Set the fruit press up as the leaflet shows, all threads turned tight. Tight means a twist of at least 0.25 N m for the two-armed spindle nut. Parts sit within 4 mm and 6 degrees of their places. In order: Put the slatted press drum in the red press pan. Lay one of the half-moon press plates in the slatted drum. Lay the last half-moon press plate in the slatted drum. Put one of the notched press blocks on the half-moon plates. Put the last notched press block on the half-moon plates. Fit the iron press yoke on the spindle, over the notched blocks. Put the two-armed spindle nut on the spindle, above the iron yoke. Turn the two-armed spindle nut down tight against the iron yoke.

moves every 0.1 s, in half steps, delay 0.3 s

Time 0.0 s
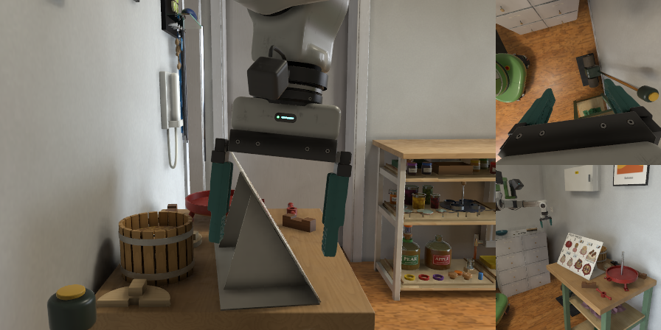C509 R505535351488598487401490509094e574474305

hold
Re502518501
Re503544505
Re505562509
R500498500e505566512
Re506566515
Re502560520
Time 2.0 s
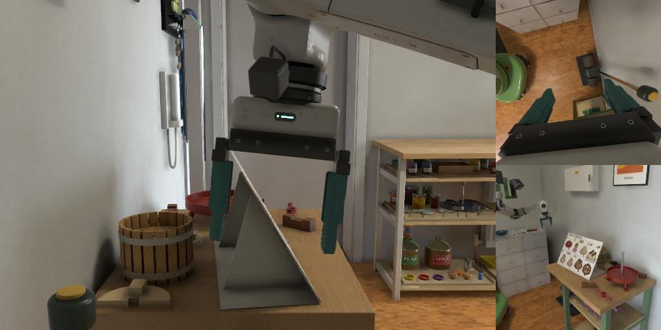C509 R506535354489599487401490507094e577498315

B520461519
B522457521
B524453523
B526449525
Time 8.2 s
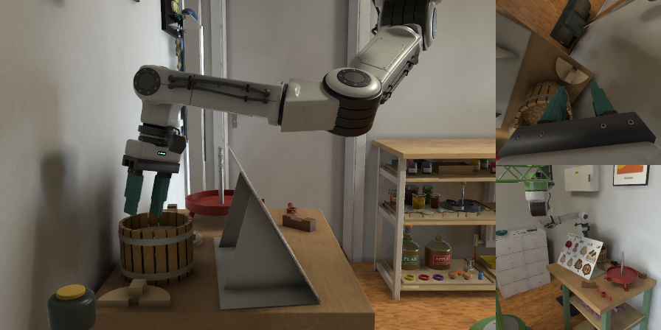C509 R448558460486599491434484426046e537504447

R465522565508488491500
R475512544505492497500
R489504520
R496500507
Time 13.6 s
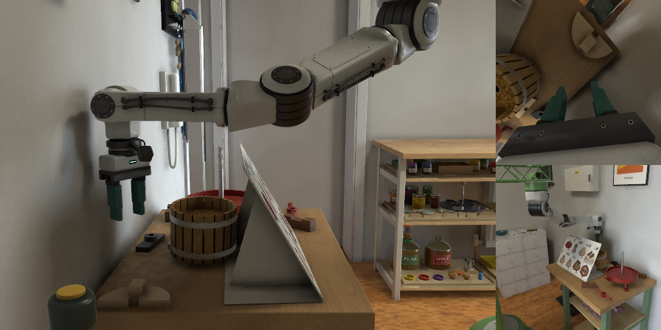C509 R437564481500600500439500421046e519502465

R560440487495536509500e560500436
R560440487496536512500e559500440
R557442487493536515500e561498444
R555442486490534515500
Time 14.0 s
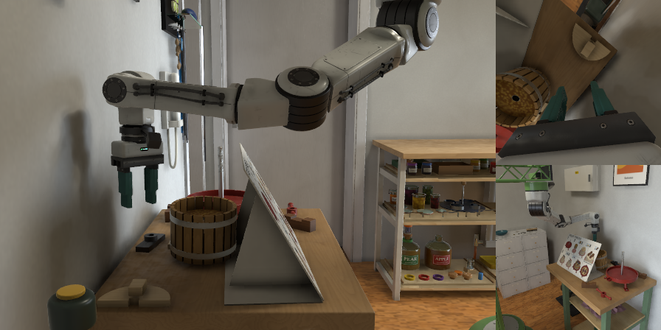C509 R447555478496600498424496435046e529503453

R554442487490534515500
R553446489490534515500
R549450494489534514500
R543456501487534513500
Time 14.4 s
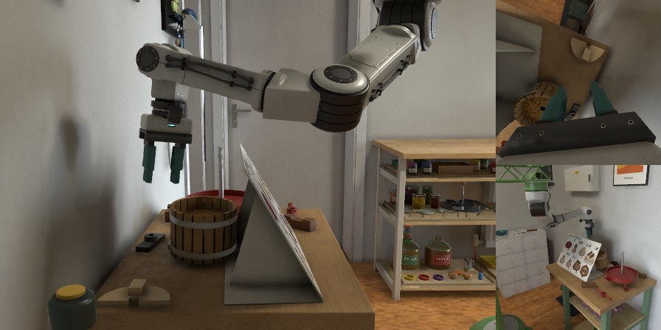C509 R457544476485599495413485454046e539502445

R537468512487534510500
R530478520485536506500
R523490532486536501500
R514500543490536497500
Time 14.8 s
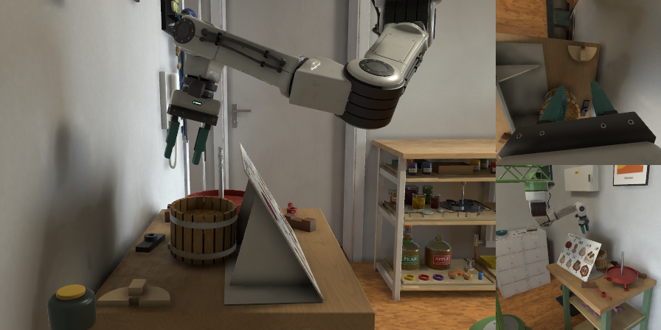C509 R468533475473596492406472479046e550501437

R505516553491536492500
R498526563492536488500
R490536572493536484500
R485544578494534482500
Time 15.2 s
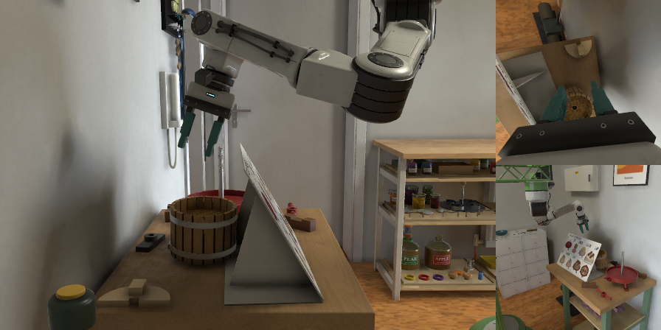C509 R473531482469595491405470511046e550498436

R481550580497534482500e435500545
R480550582500534482500
R480550582501534480500
R480552584501534480500
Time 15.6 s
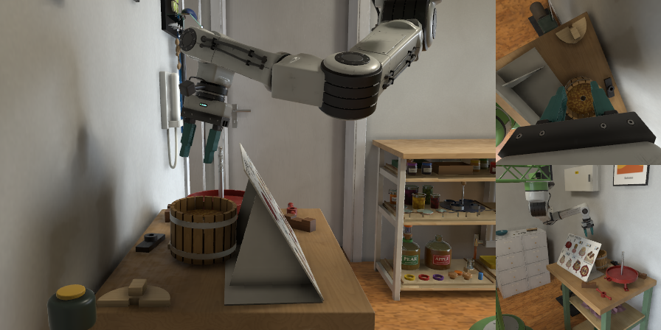C509 R471538496477597493408481534046e540498441

R479552583501534483500
R477552585504534485500
R477552585503534490500
R478552580502534491500
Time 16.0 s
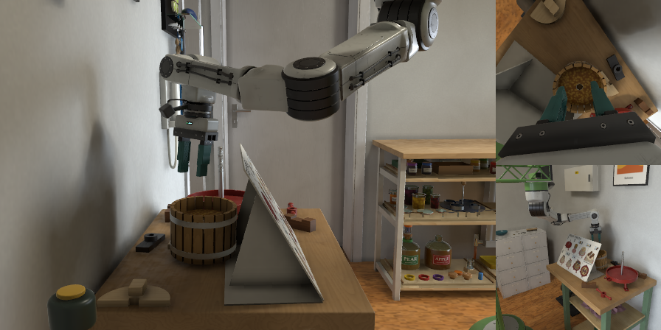C509 R467549514490599497418494557046e527499454

R481540564501528496500
R487526544501518498500
R494512521502510501500
hold
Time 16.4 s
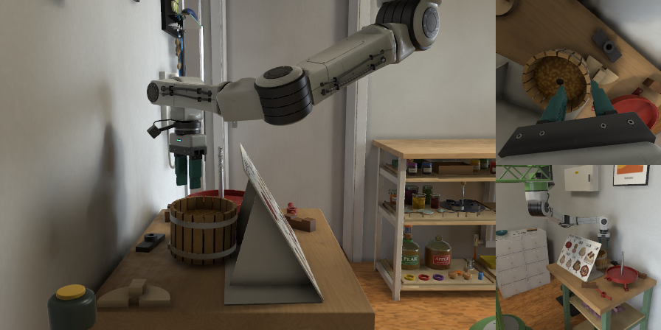C509 R461562533500600500437500578046e515502473

R500500500
hold
hold
R505498497502502501500
